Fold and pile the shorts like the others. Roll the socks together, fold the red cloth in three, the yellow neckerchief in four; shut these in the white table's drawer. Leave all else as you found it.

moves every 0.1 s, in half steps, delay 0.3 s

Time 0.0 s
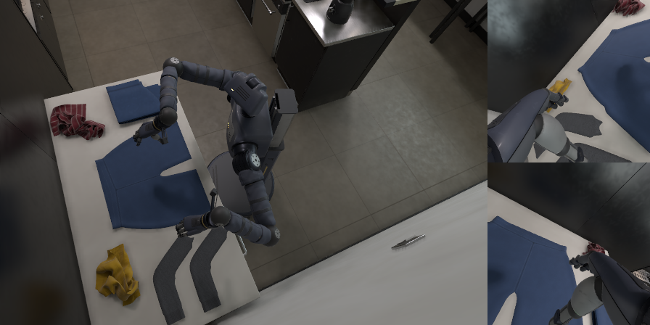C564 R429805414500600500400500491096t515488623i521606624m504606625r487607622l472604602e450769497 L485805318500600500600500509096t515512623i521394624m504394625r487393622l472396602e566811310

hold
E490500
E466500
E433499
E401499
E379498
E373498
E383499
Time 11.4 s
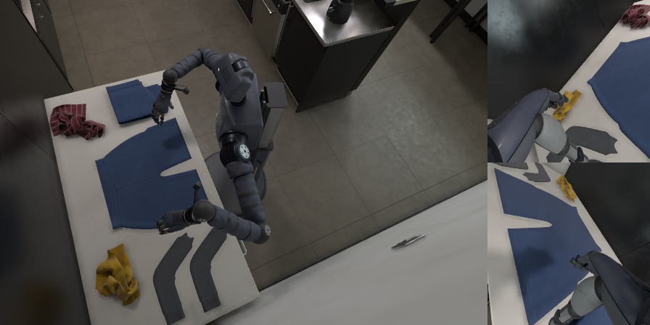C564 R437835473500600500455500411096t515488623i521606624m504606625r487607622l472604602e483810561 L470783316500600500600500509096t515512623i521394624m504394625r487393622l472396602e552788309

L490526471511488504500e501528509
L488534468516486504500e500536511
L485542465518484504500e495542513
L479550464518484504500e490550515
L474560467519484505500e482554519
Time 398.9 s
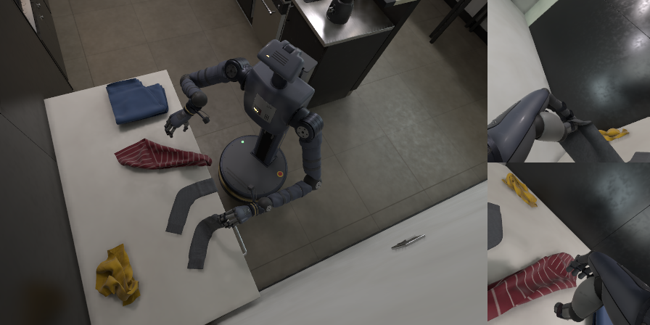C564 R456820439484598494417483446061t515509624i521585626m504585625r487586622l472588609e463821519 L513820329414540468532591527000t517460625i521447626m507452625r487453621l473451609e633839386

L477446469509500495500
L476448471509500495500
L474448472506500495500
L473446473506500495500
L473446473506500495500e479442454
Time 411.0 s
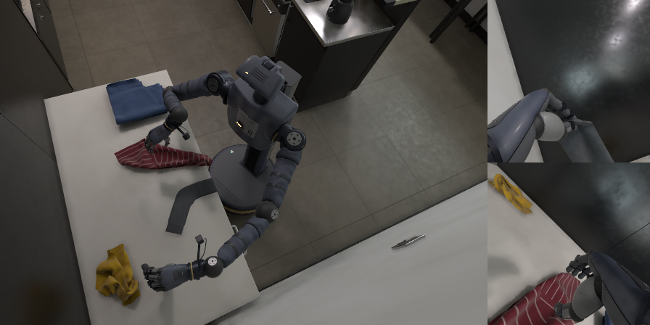C564 R435820416484598494418483446061t515509624i521585626m504585625r487586622l472588609e442821496 L451774270418558499555578531000t517459625i522447626m508451625r487453621l473451609e559783328

L483530535
L481530539
L481528539
L481524539
L483520537
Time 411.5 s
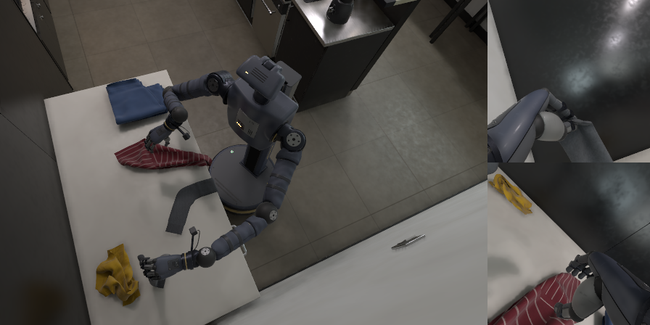C564 R435820416484598494418483446061t515509624i521585626m504585625r487586622l472588609e442821496 L444784280418558499555578531000t517459625i522447626m508451625r487453621l473451609e561791329

L486516540500498500500
L491512543500496500500e529478484
L492504545499494499500
L499506534499494499500
L503504533501498501500e519406482
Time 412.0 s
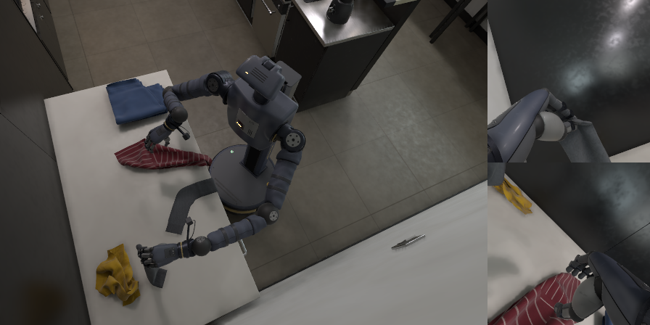C564 R435820416484599494418483446061t515509624i521585626m504585625r487586622l472588609e442821496 L440789291418558497554578532000t517459625i522447626m508451625r487453621l473451609e564792328

Re500502500 L503508530503498500500e506400492
L509508527500494500500e497396500
L513510532499488499500
L512510543500486497500
L509510549500486497500
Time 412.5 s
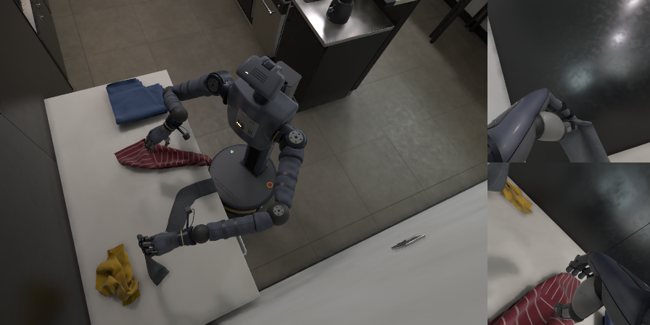C564 R435820416484598494418483446061t515509624i521585626m504585625r487586622l472588609e443821496 L439790298418557495552578534000t517459625i522447626m508451625r487453621l473451609e568772324

L508508550500488497500
L508506550501488499500
L509502549500488500500
L510502540500488500500
L507502531501492499500e487470512
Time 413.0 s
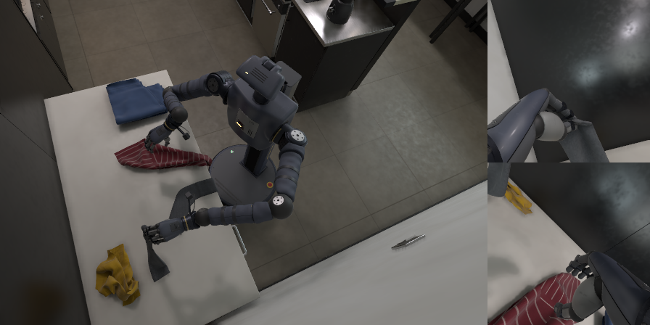C564 R435820416484598494418483446061t515509624i521585626m504585625r487586622l472588609e442821496 L443792310420558485548578540000t517459625i522447626m508451625r487453621l473451609e567755326

L506502524500494500500e478458520
L505500514e476458522
Le487478512
L500498500
hold
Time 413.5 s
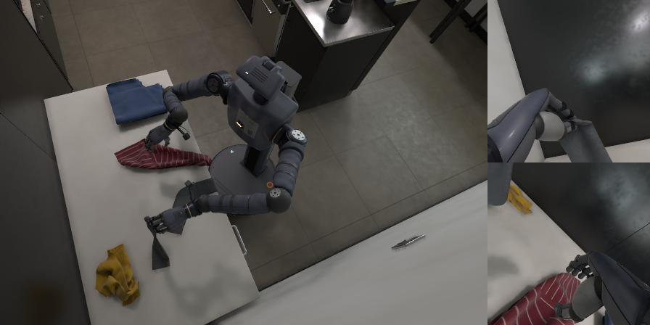C564 R435820416484598494418483446061t515509624i521585626m504585625r487586622l472588609e442821496 L445792318421557478545578544000t517459625i522447626m508451625r487453621l473451609e562744331

hold
hold
hold
hold
hold
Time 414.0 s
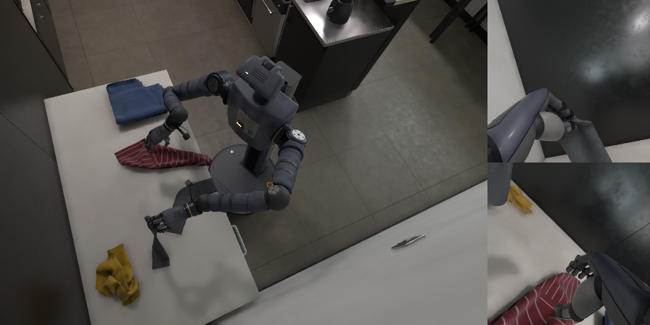C564 R435820416484598494418483446061t515509624i521585626m504585625r487586622l472588609e443821496 L445792318421558478545578544000t517459625i522447626m508451625r487453621l473451609e562744331

hold
B496500500
B484500500
B468500500
B454500500
B448500500
B449500501
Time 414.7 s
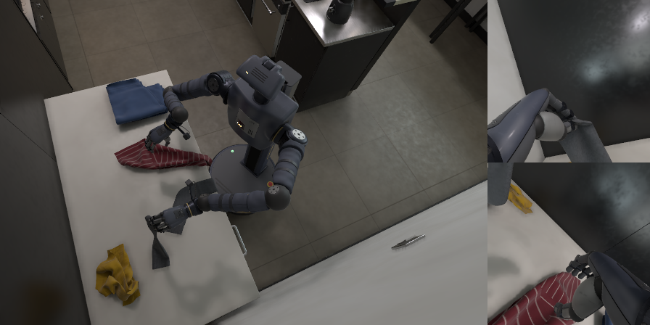C564 R436821417484599494417484446061t515509624i521585626m504585625r487586622l472588609e444821498 L446793319421558478545578544000t517459625i522447626m508451625r487453621l473451609e563744333

B457500501
B470500500
B487500500
hold
hold
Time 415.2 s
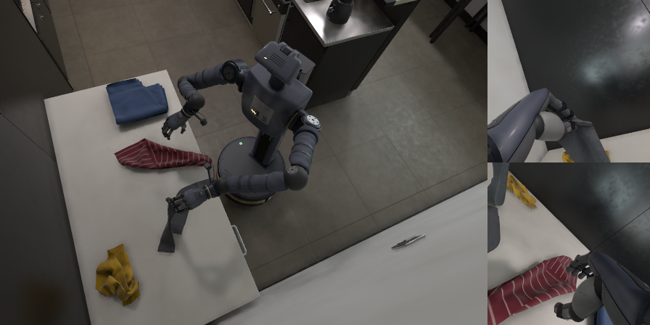C564 R456820438484598493418483446061t515509624i521585626m504585625r487586622l472588609e463821518 L465791340421557477544578544000t517459625i522447626m508451625r487453621l473451609e582744354

hold
hold
hold
hold
hold
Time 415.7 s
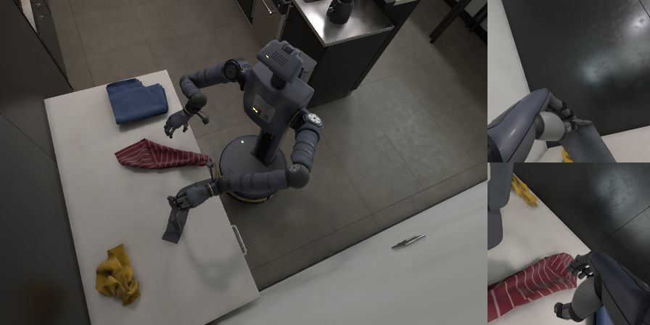C564 R456820438484599494418483446061t515509624i521585626m504585625r487586622l472588609e463821519 L465793340421558478545578544000t517459625i522447626m508451625r487453621l473451609e583744354

hold
hold
hold
hold
hold
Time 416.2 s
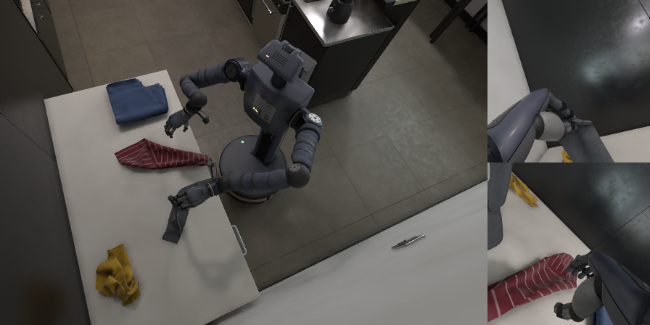C564 R456820438484598494418483446061t515509624i521585626m504585625r487586622l472588609e463821519 L466792341421558478545578544000t517459625i522447626m508451625r487453621l473451609e583744354

hold
hold
hold
hold
hold
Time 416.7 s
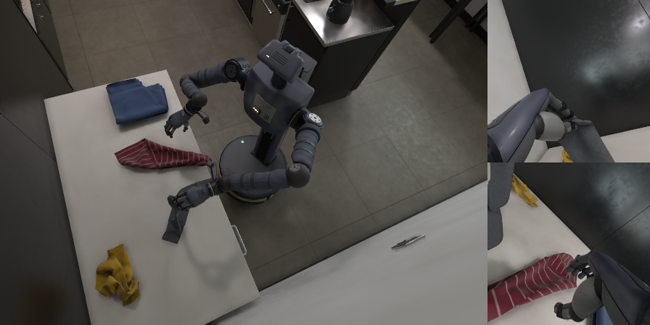C564 R456820438484598494418483446061t515509624i521585626m504585625r487586622l472588609e463821519 L466792341421558478545578544000t517459625i522447626m508451625r487453621l473451609e583744354

hold
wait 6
L501500501
L503502506498500504500
L505502514494500508500e506526489
L507502523491500514500e511544482
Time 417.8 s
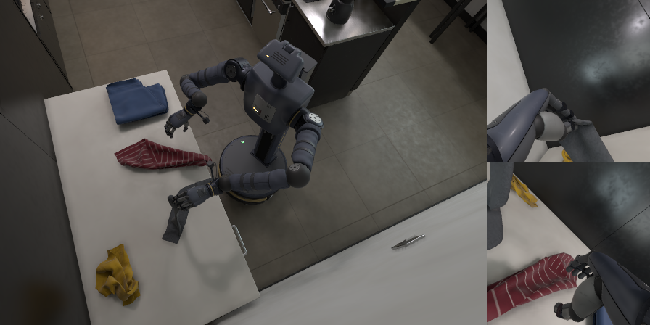C564 R456820438484598493418483446061t515509624i521585626m504585625r487586622l472588609e463821519 L466792341421558478545578544000t517459625i522447626m508451625r487453621l473451609e583744354

L511504527489500518500e509556481
L513506535486500521500e506558483
L514506542485500522500e503562486
L514504542486500518500e508558488
L514506539490500509500e506550492
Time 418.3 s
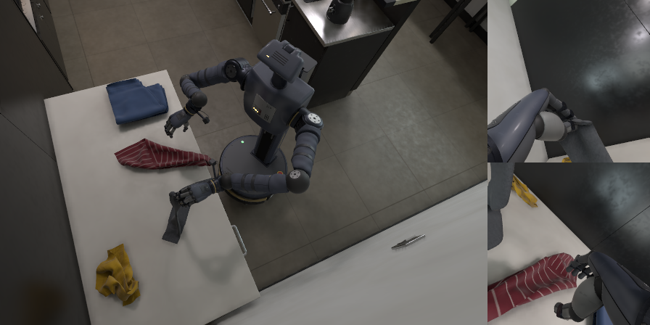C564 R456820438484598493418483446061t515509624i521585626m504585625r487586622l472588609e463821519 L468792346416547474536585538000t517459625i522447626m508451625r487453621l473451609e584751351

L513512535493500504500e506538495
L511520533493500501500e499528499
L508528533494500500500
L508534533496500498500
L509538530494500497500e494532500
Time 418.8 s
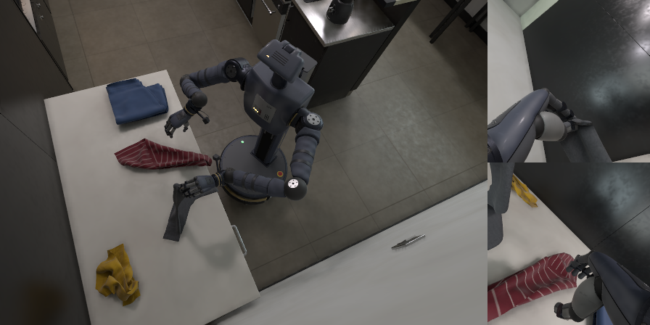C564 R456820438484598494418483446061t515509624i521585626m504585625r487586622l472588609e463821519 L471794356412535469526592529000t517459625i522447626m508451625r487453621l473451609e586765348

L510538529494500497500e499546501
L511538527494500497500
L513536526493500498500
L514536528492500500500
L514532528493500501500
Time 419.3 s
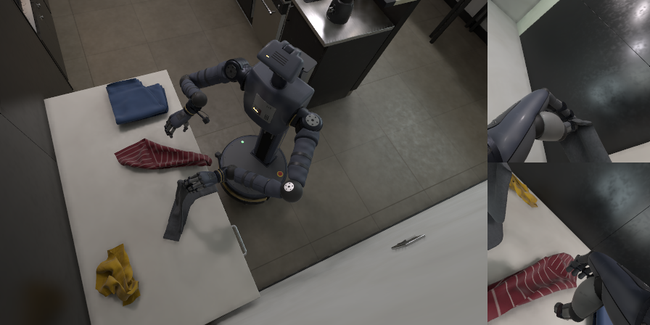C564 R456820438484598493418483446061t515509624i521585626m504585625r487586622l472588609e463821519 L474804365412535467528593524000t517459625i522447626m508451625r487453621l473451609e584775349

L516532526492500500500
L519532524492500500500
L519534524492500500500
L519532524490500501500e490518507
L517530522492500500500e493520507
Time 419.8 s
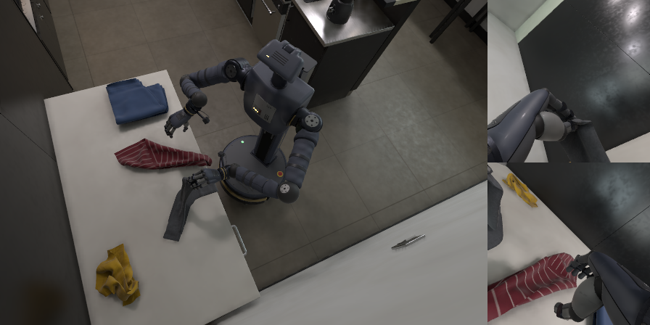C564 R456820438484598494418483446061t515509624i521585626m504585625r487586622l472588609e463821519 L478813371413533465529594517000t517459625i522447626m508451625r487453621l473451609e583780350

L515524516493500501500e506528503
L512518510496500501500e510528502
L508512506496500501500e510524502
L504506504
hold
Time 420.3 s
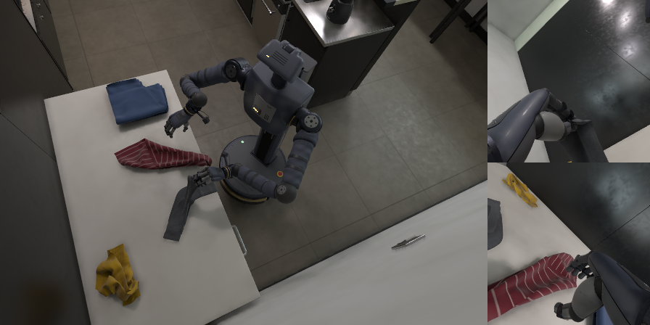C564 R456820438484598494418483446061t515509624i521585626m504585625r487586622l472588609e463821519 L482821377413530462528595510000t517459625i522447626m508451625r487453621l473451609e582788351

hold
hold
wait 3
L501494499
L502488496
L500482494
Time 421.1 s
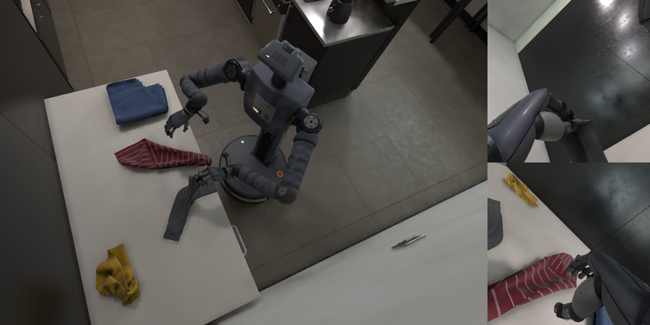C564 R456820438484598493418483446061t515509624i521585626m504585625r487586622l472588609e463821519 L483821377412529462528596509000t517459625i522447626m508451625r487453621l473451609e583790351

L502476493
L503468492
L503464489
L503462489
L503462489e512472492
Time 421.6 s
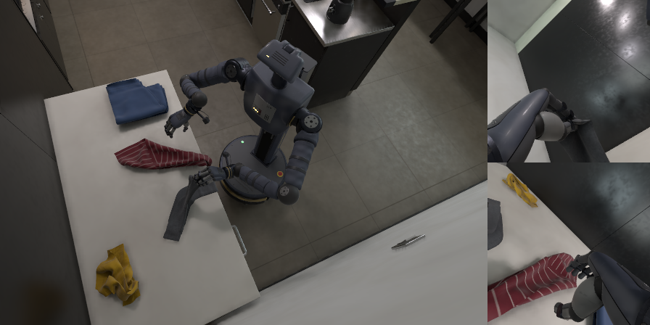C564 R456820438484598493418483446061t515509624i521585626m504585625r487586622l472588609e463821519 L483816375412529462528596509000t517459625i522447626m508451625r487453621l473451609e585787350

L503466492e510474493
L503472492e509478495
L502480493
L502486496
hold
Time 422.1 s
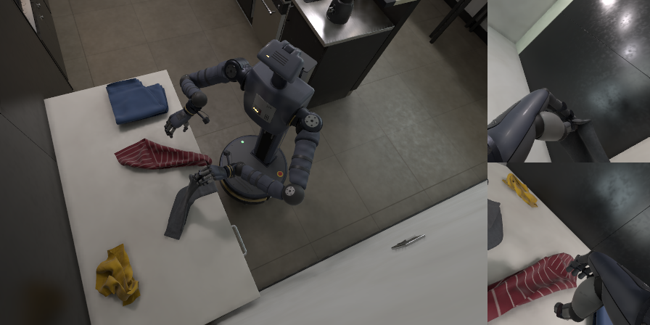C564 R456820438484598493418483446061t515509624i521585626m504585625r487586622l472588609e463821519 L484808373412530462528595509000t517459625i522447626m508451625r487453621l473451609e588781348

L500496500
hold
hold
hold
hold
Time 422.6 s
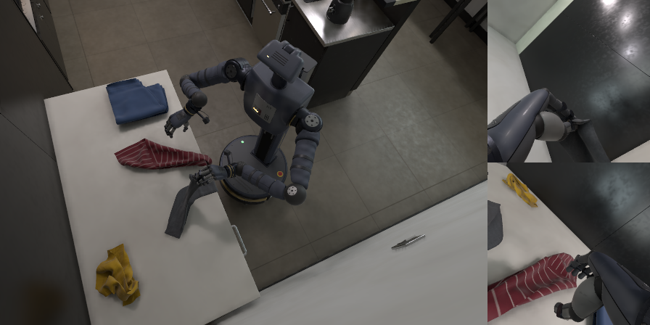C564 R456820438484598493418483446061t515509624i521585626m504585625r487586622l472588609e463822518 L484805372412529462528596509000t517459625i522447626m508451625r487453621l473451609e589779347

L501502507
L502502514
L503502524
L503506530
L500514530
L497520530
L495530527
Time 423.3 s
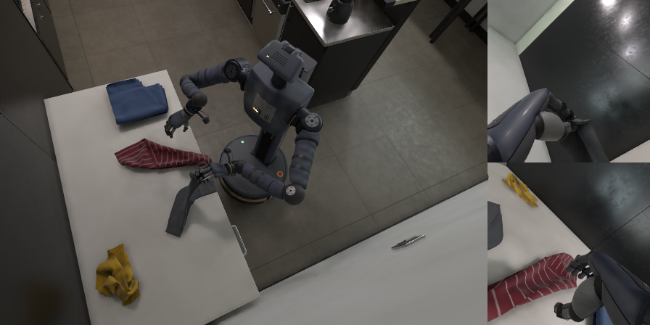C564 R456820438484598493418483446061t515509624i521585626m504585625r487586622l472588609e463822518 L485806377412529462528596509000t517459625i522447626m508451625r487453621l473451609e588781348

L493540525e472526514
L495546524
L496548520
L499550514
L502546509
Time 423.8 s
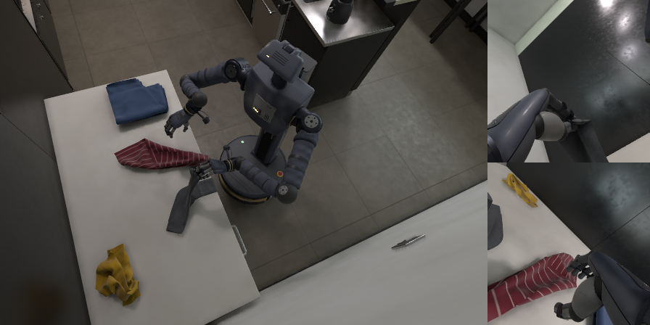C564 R456820438484598493418483446061t515509624i521585626m504585625r487586622l472588609e463821518 L483813383412529462528596509000t517459625i522447626m508451625r487453621l473451609e583786351

L508542506e492522510
L513542505
L517542506500500503500
L520540507e517540509
L524540508500500503500e525546510
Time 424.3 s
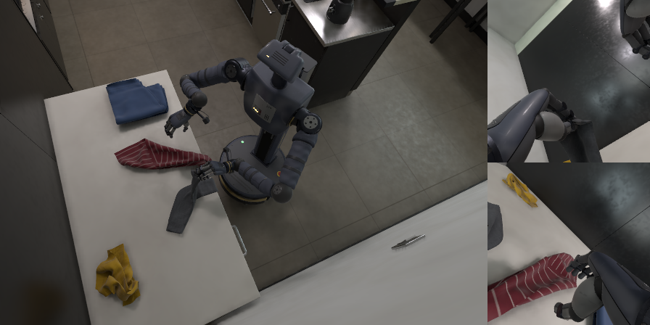C564 R456820438484598494418483446061t515509624i521585626m504585625r487586622l472588609e463821519 L484827386412529462528596509000t517459625i522447626m508451625r487453621l473451609e579796354

L527540508500500503500
L528540507501500504500
L527540508501502504500e524538511
L529540508498502504500e531544513
L529540508498500504500e526540514
